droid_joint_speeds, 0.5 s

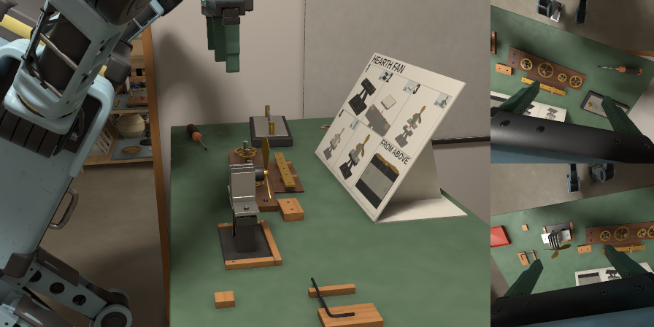R joints 0 135 71 111 -45 98 -118, 379 -211 319, 0 0 -100, 0 100 0, 110. L joints 156 35 -87 105 124 -104 76, 412 135 297, 0 0 -100, 0 100 0, 110. Torso joints 338. Base. Camera 242 -1046 440, 18 92 -34, 98 -20 -2

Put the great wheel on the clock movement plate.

[0.00, 0.01, 0.00, 0.00, 0.00, 0.00, 0.00, 0.00, 0.00, 0.01, 0.00, 0.00, 0.00, 0.00, 0.00, 0.00, 0.000, 0.034, -0.064, -0.142]
